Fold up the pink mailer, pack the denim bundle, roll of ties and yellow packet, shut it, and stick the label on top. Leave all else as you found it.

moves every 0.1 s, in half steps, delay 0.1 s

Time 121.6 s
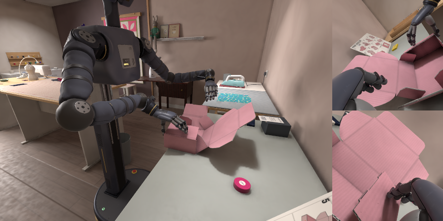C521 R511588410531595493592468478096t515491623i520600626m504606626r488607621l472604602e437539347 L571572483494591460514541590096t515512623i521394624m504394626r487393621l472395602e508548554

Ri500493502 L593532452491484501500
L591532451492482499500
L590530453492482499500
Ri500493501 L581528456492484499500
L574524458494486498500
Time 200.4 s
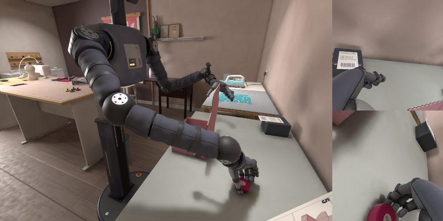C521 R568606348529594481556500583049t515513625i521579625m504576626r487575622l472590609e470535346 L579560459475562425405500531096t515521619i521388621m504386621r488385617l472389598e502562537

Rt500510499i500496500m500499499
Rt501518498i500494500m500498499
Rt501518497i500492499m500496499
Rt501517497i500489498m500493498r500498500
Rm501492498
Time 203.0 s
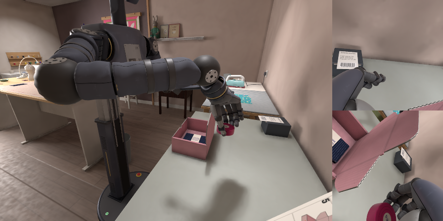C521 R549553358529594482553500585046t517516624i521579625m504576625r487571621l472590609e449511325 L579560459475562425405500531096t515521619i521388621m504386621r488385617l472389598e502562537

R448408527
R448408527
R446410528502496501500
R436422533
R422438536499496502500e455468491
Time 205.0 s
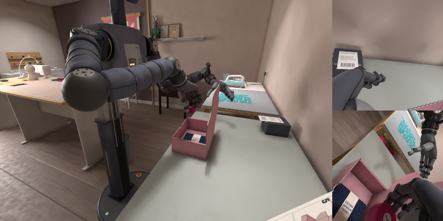C521 R530559410530594485544500590046t516516624i521579625m504576625r487571621l472590609e457517330 L579560459475562425405500531096t515521619i521388621m504386621r488385617l472389598e502562537

R553572561501498498500
R551574560501498498500
R549568555
R531544534500498500500
R511514512
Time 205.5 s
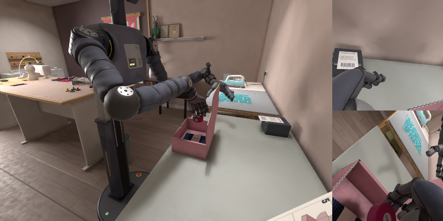C521 R543578426530594486542500591046t516516624i521579625m504576625r487571621l472590609e472530345 L579560459475562425405500531096t515521619i521388621m504386621r488385617l472389598e502562537

R501500498
R499498497501500498500
hold
R500504500
R501528503498502499500
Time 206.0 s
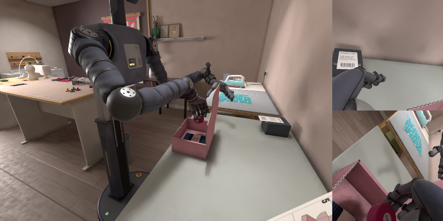C521 R543579427531594486541500591046t516516624i521579625m504576625r487571621l472590609e473531347 L579560459475562425405500531096t515521619i521388621m504386621r488385617l472389598e502562537

R501554503
R499566504500502500500
R499566502
R499562502t499517497
R500556500
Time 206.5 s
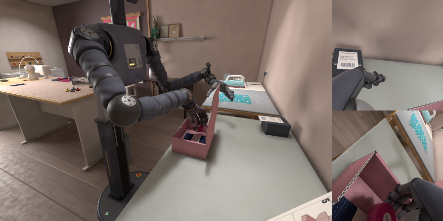C521 R544593427531594485543500591046t516516624i521579625m504576625r487571621l472590609e471537350 L579560459475562425405500531096t515521619i521388621m504386621r488385617l472389598e502562537

R500542500
R500528500
R500514500
hold
hold
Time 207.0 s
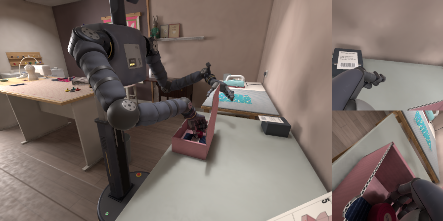C521 R544601427531594485542500591046t515516624i521579625m504576626r487571621l472590609e469541352 L579560459475562425405500531096t515521619i521388621m504386621r488385617l472389598e502562537

Rt501508499i500494499m500496499
Rt501500500i500499500m500499500
Rt500499500i500502500m500502500r500502500l500501499
Rt500498500i500503500m500503500r500503500l500503499
Rt500497500i500504500m500504500r500505500l500505498
Rt500493500i500507500m500509500r500512500l500508497
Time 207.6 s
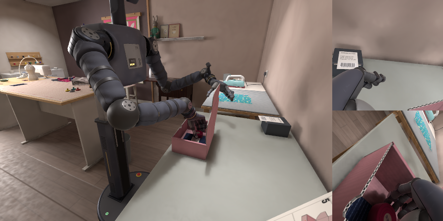C521 R544601427531594485542500591051t515514624i521581625m504578626r487573621l472591609e469541352 L579560459475562425405500531096t515521619i521388621m504386621r488385617l472389598e502562537

Rt500490500i500509500m500512500r500516500l500508496
Ri500506500m500509500r500513500l500505498
Rl500501500
Rl500498501
R500484500r500501500l500496502
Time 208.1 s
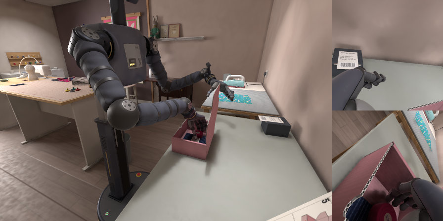C521 R544601427531594485542500591072t515503624i521590625m504590626r487590622l473597606e469541352 L579560459475562425405500531096t515521619i521388621m504386621r488385617l472389598e502562537

R500456500l500496502e509478486
R500434500
R500428500
R500428500
R500428500
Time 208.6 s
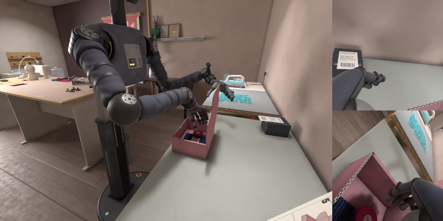C521 R544586427531594485542500591072t515503624i521590625m504590626r487591622l473593608e472535348 L579560459475562425405500531096t515521619i521388621m504386621r488385617l472389598e502562537

R500444500
R500472500
hold
hold
R478502461498514499500
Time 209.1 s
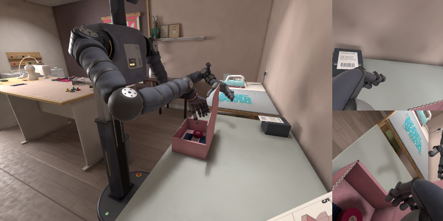C521 R544579427531594485542500591072t515503624i521590625m504590626r487591622l473593608e473531347 L579560459475562425405500531096t515521619i521388621m504386621r488385617l472389598e502562537

R455502421498528499500
R443502402498534499500
R444500404496534499500
R446502405496534499500
R449504408496534499500
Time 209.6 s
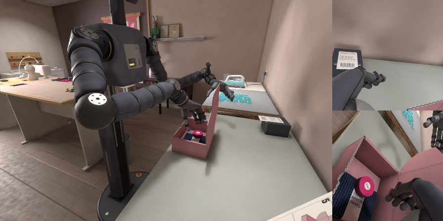C521 R532579406527593476564501577072t515503624i521590625m504591626r487591622l473593608e457532337 L579560459475562425405500531096t515521619i521388621m504386621r488385617l472389598e502562537

R447504408496534501500e417478465
R448502406496534501500e420470468
R447502403496534499500
R449502404496534499500
R459498403496536501500
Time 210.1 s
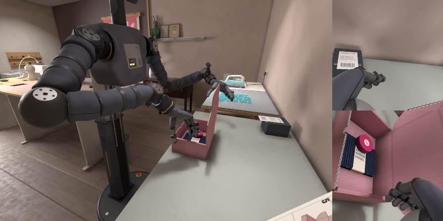C521 R518580380519592466585502553072t515503624i521590625m504590626r487591622l473593608e434526328 L579560459475562425405500531096t515521619i521388621m504386621r488385617l472389598e502562537

R475492400496536501500
R496486397496536499500
R511484394496534499500
R522490393496534499500
R525500392497534501500
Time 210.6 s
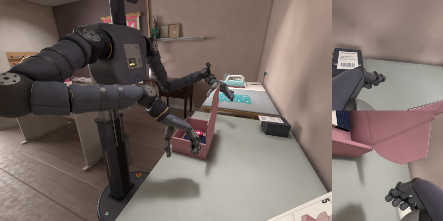C521 R515577352507591459597503523072t515503624i521590625m504591626r487591622l473593608e421518324 L579560459475562425405500531096t515521619i521388621m504386621r488385617l472389598e502562537

R526510395496534501500
R526514395496534499500e517502500
R526518395496534499500e523504500
R526518395496534499500
R526518395496534499500
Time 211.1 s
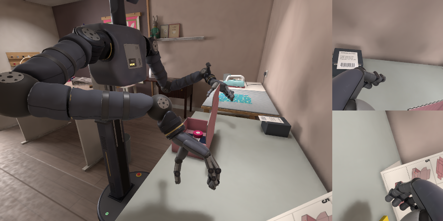C521 R522581321492590457599503488072t515503624i521590625m504591626r487591622l473593608e425518324 L579560459475562425405500531096t515521619i521388621m504386621r488385617l472389598e502562537

R526518395494534498500
R526520395494534498500
R526518395496534499500
R526518395496534499500
R525518403496532499500
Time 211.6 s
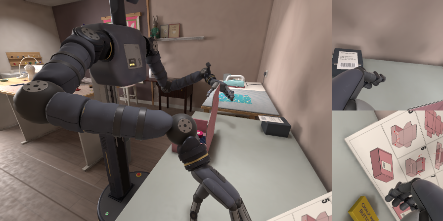C521 R528585296481589459592502460072t515503624i521590625m504591626r487591622l473593608e434522326 L579560459475562425405500531096t515521619i521388621m504386621r488385617l472389598e502562537

R517510440496520499500
R505504479
hold
hold
R499530502
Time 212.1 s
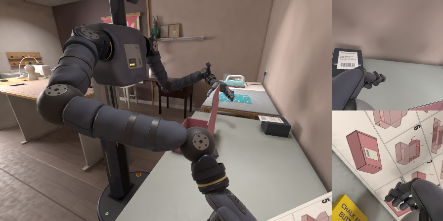C521 R530587285476588460586500449072t515503624i521590625m504591626r487591622l473593608e443525329 L579560459475562425405500531096t515521619i521388621m504386621r488385617l472389598e502562537

R499564502e511518512
R499578502
R500568500
R497552501
R497534501
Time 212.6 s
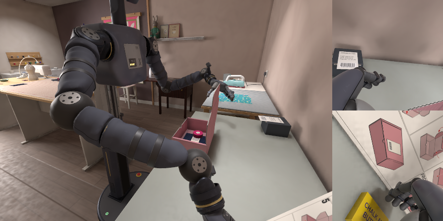C521 R530603285476588460586501450072t515503624i521590625m504591626r487591622l473593608e446530332 L579560459475562425405500531096t515521619i521388621m504386621r488385617l472389598e502562537

R499518502
hold
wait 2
R498498499
hold
Rt500506500i500495500m500495500r500495500l500496501
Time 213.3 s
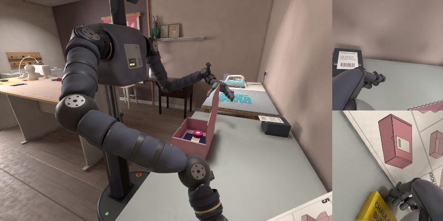C521 R530606285476588460587500450072t515503624i521590625m504591626r487591622l473593608e447532333 L579560459475562425405500531096t515521619i521388621m504386621r488385617l472389598e502562537

hold
Rt500505500i500495500m500495500r500495500l500494501
Rt500505500i500495500m500495500r500495500l500494500
Rt500505500i500495500m500495500r500495500l500495500
Rt500505500i500495500m500495500r500495500l500495500
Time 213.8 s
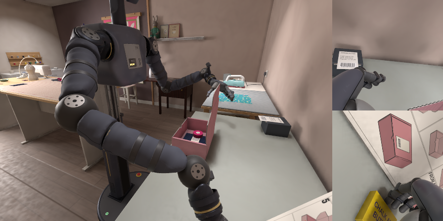C521 R530606285476588460586500450060t515509624i521584625m504584626r487584622l473585609e447532333 L579560459475562425405500531096t515521619i521388621m504386621r488385617l472389598e502562537

Rt500504500i500495500m500494500r500495500l500495500
Rt500504500i500495500m500494500r500495500l500495500
Rt500504500i500495500m500494500r500495500l500495500
Rt500499500i500499500m500497500r500495500l500495500
Rt500506499i500498499m500499499r500495500
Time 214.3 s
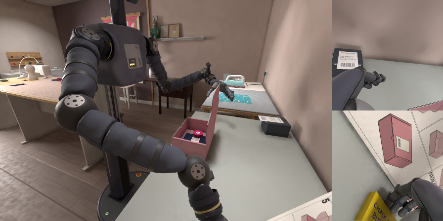C521 R530606285476588460586500450047t515514624i521577626m504576626r487576622l473576609e447532333 L579560459475562425405500531096t515521619i521388621m504386621r488385617l472389598e502562537

Rt500514498i500495499m500498499
Rt501519497i500492499m500496499
Rt501516498i500491499m501495499
Rt501516497i500489498m501493498r500498500l500498500
Ri499488498m500492498
R500492500
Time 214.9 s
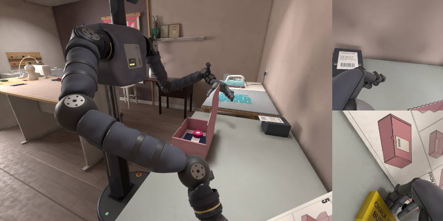C521 R530606285476588460586500450044t515517624i521577625m504576625r487571622l473573609e447532333 L579560459475562425405500531096t515521619i521388621m504386621r488385617l472389598e502562537

R500476500
R501458498t501516497m501495499
R500442500
R500434500
R499430502
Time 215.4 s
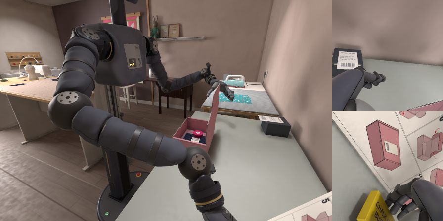C521 R530598285476588459586500450043t515518624i521577625m504574625r487570622l473572609e445529331 L579560459475562425405500531096t515521619i521388621m504386621r488385617l472389598e502562537

R500444500
R500472500
hold
hold
hold
hold
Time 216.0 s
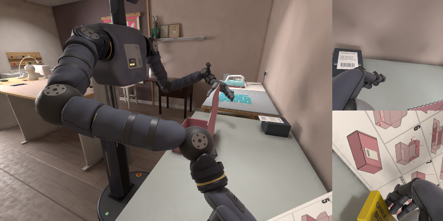C521 R530587285476588460586500450043t515518624i521577625m504574625r487570622l473572609e443525329 L579560459475562425405500531096t515521619i521388621m504386621r488385617l472389598e502562537

R490482541500484500500e467484486
R478466581500470500500e438472478
R469456601500464500500
R471456602500462500500
R473458601502462501500
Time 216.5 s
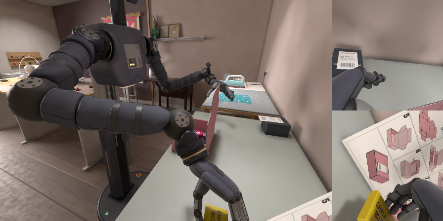C521 R526580301486588455595500469043t515518624i521577625m504574625r487570622l473572609e433520325 L579560459475562425405500531096t515521619i521388621m504386621r488385617l472389598e502562537

R473458601502462501500
R473458601502462501500
R473458601500464500500
R472456600499464502500
R474458599501462503500
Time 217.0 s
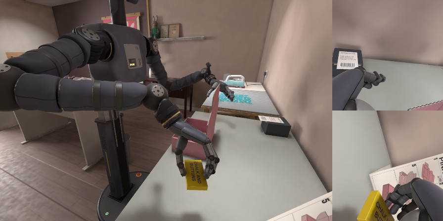C521 R520569328502588453600499503043t515518624i521577625m504574625r487570622l473572609e420513323 L579560459475562425405500531096t515521619i521388621m504386621r488385617l472389598e502562537

R476460600502462501500
R480466601502462501500
R487478604502462501500
R497492605500462500500e523510500
R508506606500462500500e540522501
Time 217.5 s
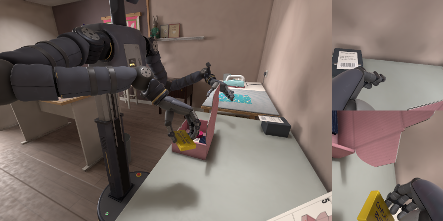C521 R515560355517588456593500537043t515518624i521577625m504574625r487570622l473572609e417510323 L579560459475562425405500531096t515521619i521388621m504386621r488385617l472389598e502562537

R515516603502462501500
R520524602502462501500
R524526601500462500500
R532530598500462500500
R539534594500462500500
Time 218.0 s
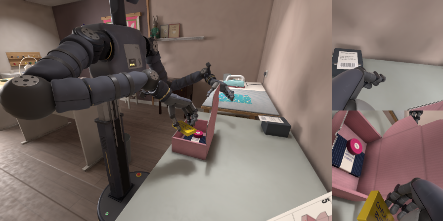C521 R520565382531588465575500567043t515518624i521577625m504574625r487570622l473572609e430519325 L579560459475562425405500531096t515521619i521388621m504386621r488385617l472389598e502562537

R546540588502464501500
R550542583502464501500e576528531
R552544582500462500500e578520531
R550540577501464498500
R530524548503478499500
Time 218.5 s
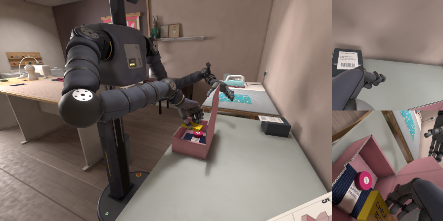C521 R533577406541588477548501588043t515518624i521577625m504574625r487570622l473572609e451528333 L579560459475562425405500531096t515521619i521388621m504386621r488385617l472389598e502562537

R509508516
R498500499500500500500
Rm500496500
hold
R502504501
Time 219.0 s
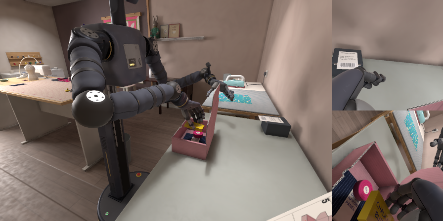C521 R535579410542588480542500591043t515518624i521577625m504574625r487570622l473572609e457530336 L579560459475562425405500531096t515521619i521388621m504386621r488385617l472389598e502562537

R503526497500498500500
R500552494500496500500
R498564495
R499564497
R500558500
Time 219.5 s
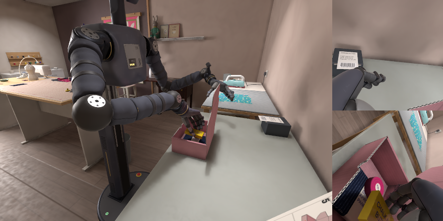C521 R536589409543588481541500591043t515518624i521577625m504574626r487570622l473572609e455533337 L579560459475562425405500531096t515521619i521388621m504386621r488385617l472389598e502562537

R500552500
R500540500
R498528499
R500514500
R498506499
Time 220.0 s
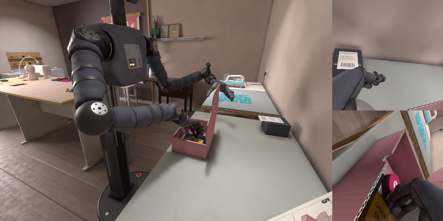C521 R536600409543588481541500591043t515518624i521577625m503574625r487570622l473572609e454538340 L579560459475562425405500531096t515521619i521388621m504386621r488385617l472389598e502562537

hold
hold
Rt501512499i500491499m500497500
Rt500504500i500497500m500499500 L500500500
Rt500499500i500501500m500501500r500501500l500501500
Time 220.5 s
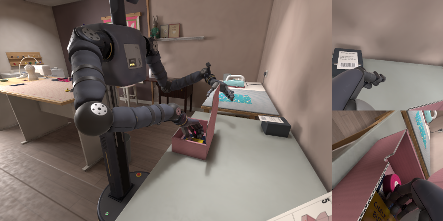C521 R536600409543588481541500591043t515517624i521577625m503574625r487570622l473572609e453539340 L579560459475562425405500531096t515521619i521388621m504386621r488385617l472389598e502562537

Rt500498500i500502500m500503500r500503500l500503500
Rt500497500i500503500m500504500r500504500l500504500
Rt500496500i500504500m500505501r500505500l500505500
Rt500491500i500509500m501513500r500514500l501513500
Ri500506500m501512500r500514500
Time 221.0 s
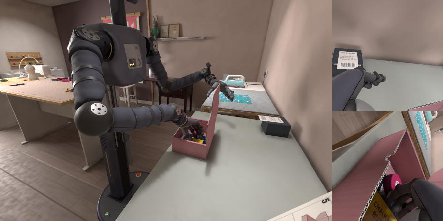C521 R536601409543588481541500591053t515513624i521582626m503579626r487575622l472577609e453539340 L579560459475562425405500531096t515521619i521388621m504386621r488385617l472389598e502562537

Rt500495500m501507500
Rm500501500
R502494501m500499500l499501500
R502472501
R500446500l500501500
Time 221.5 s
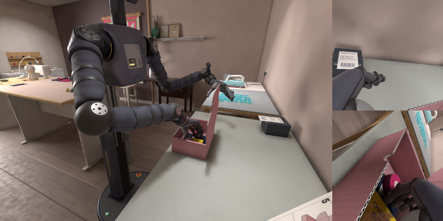C521 R536598409543588481541500591066t515506624i521587626m504588625r487588622l472588609e454538339 L579560459475562425405500531096t515521619i521388621m504386621r488385617l472389598e502562537

R498432499l500501500
R500430500l500501500
R500430500
R500436500
R500460500
